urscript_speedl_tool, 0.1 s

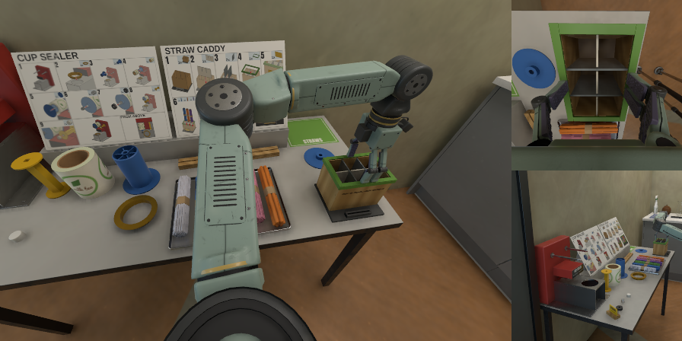R 298 410 420, 1 100 0, 16 0 -99, 93. Base. Camera 551, 0 72 70, 100 0 0

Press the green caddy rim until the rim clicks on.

speedl(in_tool([0.003, -0.002, 0.041, 0.00, 0.00, 0.00]), a=5)
rq_move(58)
set_base([0.000, 0.000, 0.00])
